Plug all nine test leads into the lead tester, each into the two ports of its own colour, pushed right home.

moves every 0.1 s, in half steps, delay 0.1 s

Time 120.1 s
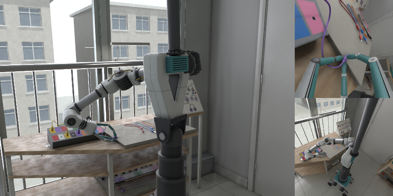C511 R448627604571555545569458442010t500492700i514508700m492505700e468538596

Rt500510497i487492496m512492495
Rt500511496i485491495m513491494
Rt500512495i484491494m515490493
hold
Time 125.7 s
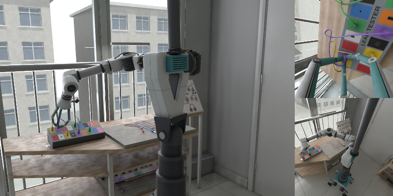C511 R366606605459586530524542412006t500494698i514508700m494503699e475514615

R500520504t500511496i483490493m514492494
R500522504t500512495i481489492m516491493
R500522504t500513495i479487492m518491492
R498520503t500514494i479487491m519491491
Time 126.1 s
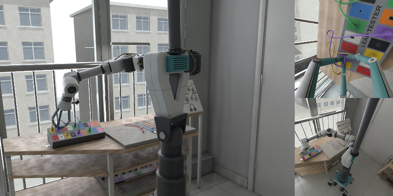C511 R366608606459586530524542412005t500495698i513509699m493501699e475515615

Rt500514495
hold
hold
R501504498
R502496497i481487492m520493492
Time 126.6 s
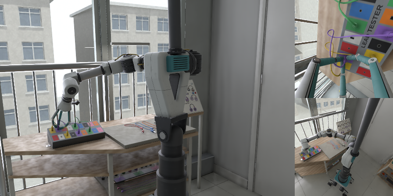C511 R366609606459586530524542412005t500494698i511509699m493500698e475516614

Rt500508497i486490495m513496495
Rt500497500i496496499m501503499
Rt500489501i503499500m493508501
Rt500488501i504500500m492509501
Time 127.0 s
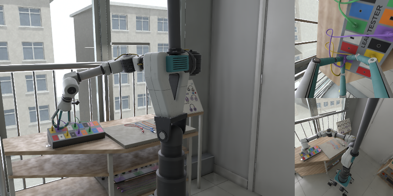C511 R366608606459586530524542412007t500493698i512509699m492500699e475516614

R499496497t500491501m493509501
R499496497t500498500m497503500
Rm499500500
hold
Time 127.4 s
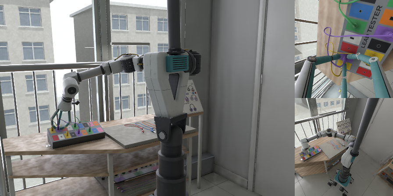C511 R366609606459586530524542412023t500482699i515509699m485510699e475516615

R500494496
R500490496
R500486496499500494500
R499482494497502489500
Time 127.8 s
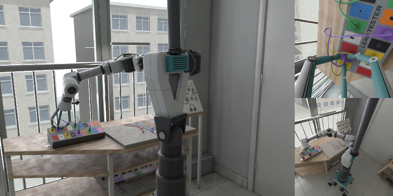C511 R366608606459586530524542412022t500482699i516509699m485509699e475515615

R497474493495506478500
R499464490491508469500t500498500i501501500m498501500
R501450487490510463500
R508440486487512461500
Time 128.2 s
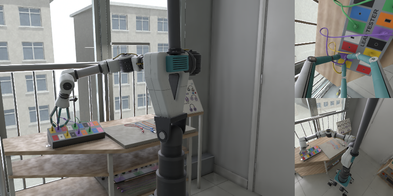C511 R367604606471592528526536410024t500481699i516509699m484509699e470515607

R527432491482516465500
R548428499479520470500
R575434516476524474500
R596444531475528475500
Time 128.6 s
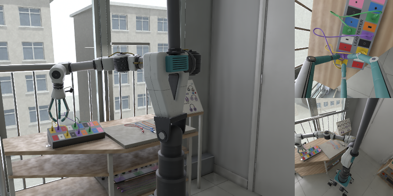C511 R371595604490597521524523406026t500480699i517510699m483510699e467513601

R612460544475528475500
R622472550474528477500
R629486554476526478500
R631494558478524479500
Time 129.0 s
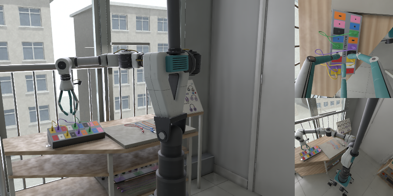C511 R388588610505600508512508401026t500480699i517510699m483510699e474510613

R631502558479522480500
R630508560481520481500
R628512559480520483500
R627516560482520484500
